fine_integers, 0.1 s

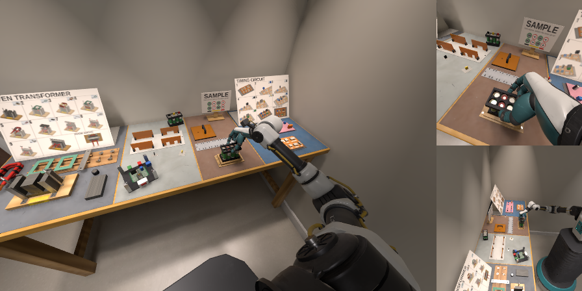R 521 -379 89, 9 45 -89, 98 -21 0, 30, tips 15 14 124, 15 74 126, 7 45 63, -11 43 56, -22 42 51. Base. Head -30 38. Camera 106 -48 566, 63 -39 -67, -50 -87 4
52078,-37875,8891,-21661,-17549,-5278,3030,1549,1415,12445,1508,7402,12564,670,4488,6251,-1053,4325,5555,-2214,4202,5079,0,0,0,-5230,6636

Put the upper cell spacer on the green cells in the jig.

52084,-37943,8368,-21665,-17545,-5292,1530,1606,2652,12356,1640,6136,12351,669,4507,6319,-1077,4357,5541,-2152,4159,5119,2,-1,-3,-5215,6635
